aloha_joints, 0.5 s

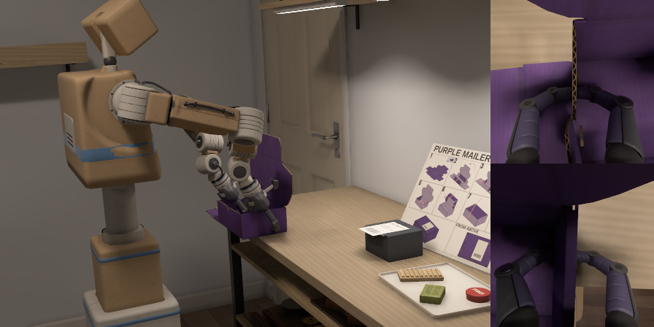R joints 75 12 -110 87 -58 -39 -108, 451 -126 855, 45 0 -89, -1 -100 0, 23, tips 0 -32 131, 0 8 130. L joints 75 8 -116 86 -50 -44 -109, 450 102 842, 53 -3 -85, -5 -100 1, 0, tips 0 10 128, 0 -5 129. Torso joints 586. Base. Camera -340 -1933 1458, 36 91 -19, 93 -37 -6
[1.305, 0.138, -2.022, 1.509, -0.880, -0.774, -1.908, 0.00, 0.000, 0.010, 0.128, 0.000, -0.005, 0.129, 1.317, 0.201, -1.912, 1.517, -1.018, -0.689, -1.884, 0.18, 0.000, -0.032, 0.131, 0.000, 0.008, 0.130, 0.586, 0.000, 0.000, 0.000]

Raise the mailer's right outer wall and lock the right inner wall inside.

[1.278, 0.131, -2.058, 1.492, -0.820, -0.811, -1.929, 0.00, 0.000, -0.002, 0.122, 0.000, 0.013, 0.117, 1.313, 0.202, -1.916, 1.510, -1.009, -0.689, -1.893, 0.00, 0.000, -0.012, 0.123, 0.000, -0.018, 0.115, 0.586, 0.000, 0.000, 0.000]
